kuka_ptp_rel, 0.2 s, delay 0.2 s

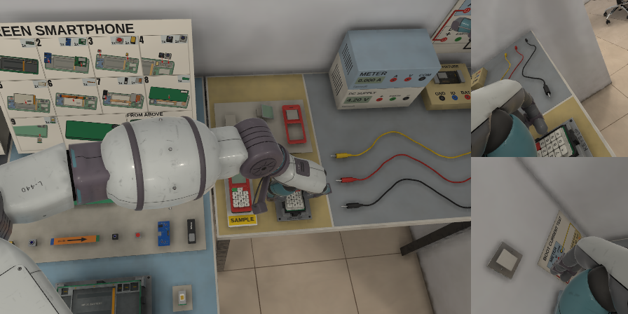R joints 32 110 37 137 -116 84 -8, 634 -364 422, 91 25 -34, 16 -95 -27, 119, tips 21 -14 152, 30 130 154, 6 130 155. L joints 140 33 -107 121 104 -41 -17, 544 -91 27, 2 1 -100, 13 99 1, 22, tips 25 -28 134, 25 -87 136, 9 -54 92. Torso joints 279. Camera 296 160 861, 40 -15 -90, -23 -97 6

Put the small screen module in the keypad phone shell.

R: PTP_REL {A1 -0.20, A2 -0.15, A3 -0.20, A4 0.20, A5 -0.31, A6 -0.03, A7 0.17}
L: PTP_REL {A1 1.49, A2 -0.06, A3 -0.85, A4 0.37, A5 -1.56, A6 0.90, A7 3.70}
L: GRIP(22.5)
SET_torso({t1 2.7})
